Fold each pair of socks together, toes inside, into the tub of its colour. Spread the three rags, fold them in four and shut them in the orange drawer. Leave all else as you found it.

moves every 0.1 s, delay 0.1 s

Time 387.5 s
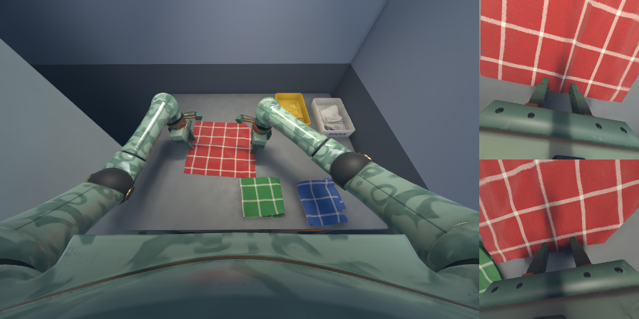C560 R516648350483598501504499600042e572590293 L451648355517599500497501400040e426595284 E500560

hold
R501503499499500500493 L500502499500500500494
hold
hold
L500502499499500500500
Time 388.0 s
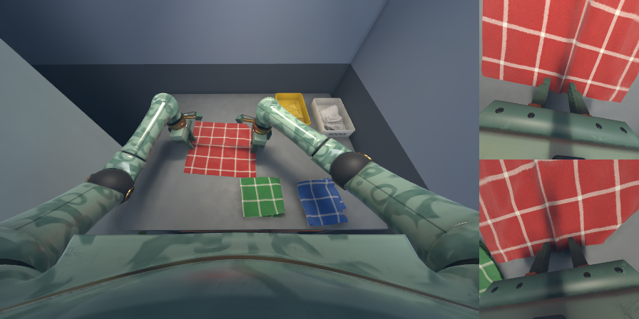C560 R516648350483598501503500600035e572590293 L451648354517599500496501400034e426595284 E500560

R501504499500500499492 L500502499499500500493
hold
hold
hold
R501504499499500500493 L500502500500500500492
hold
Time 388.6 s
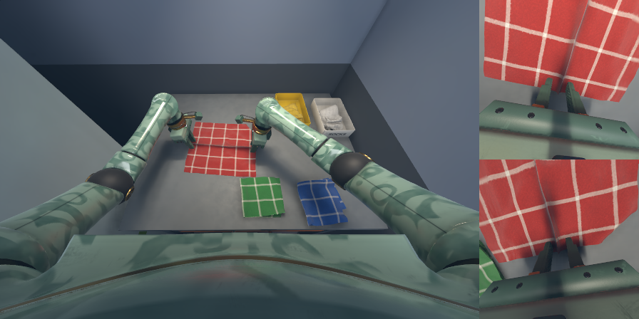C560 R516648350483599501503500600027e572590293 L451648354517599500496500400028e426595284 E500560

hold
hold
R500504500500500500493 L500502499499500500493
hold
R501504499
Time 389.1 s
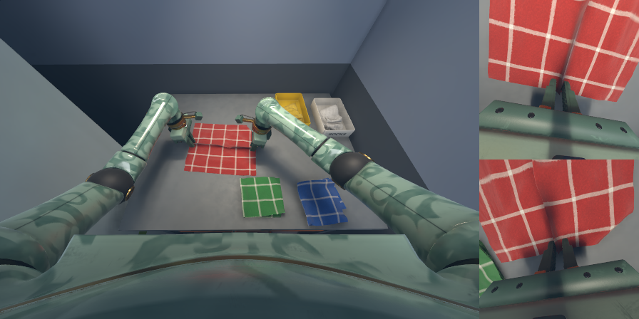C560 R516648350483599501503500600014e571590293 L451648355517599499496500400013e426595284 E500560

hold
R501504499500500500494 L500502499500500500495
hold
hold
hold
L499502500499500500495
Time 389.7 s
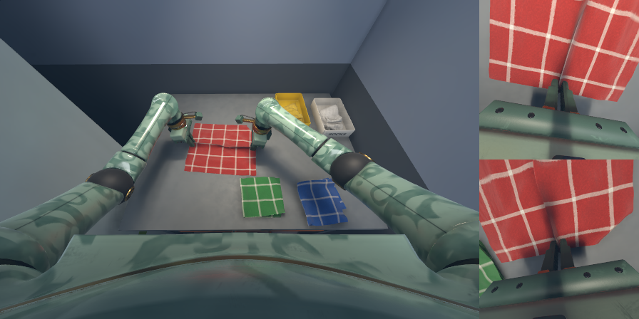C560 R516648350483599501503499600007e572590293 L451648355517599500496500400007e426595284 E500560

hold
hold
L500502499
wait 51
R501503500
hold
hold
Le507504498
Le514506496
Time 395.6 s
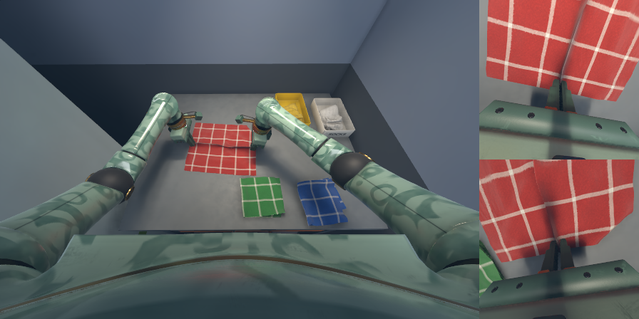C560 R516648350483599501503500600007e572590293 L451648355517599499496500400002e426595284 E500560

Le517507496
Le517506497
hold
R501503499499501500495
hold
